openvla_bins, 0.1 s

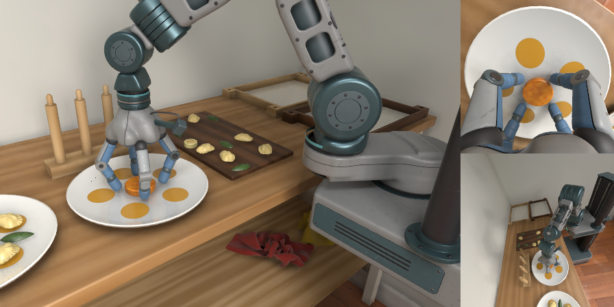R -184 53 779, -4 89 45, -93 13 -34, 73, tips 0 -46 158, 46 0 157, 0 46 157, -45 0 157. Base. Camera 435, 4 -89 -45

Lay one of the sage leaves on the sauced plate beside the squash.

128 123 126 128 128 128 104 128 133 128 123 128 128 128 123 128 133 128 128 128 128 128
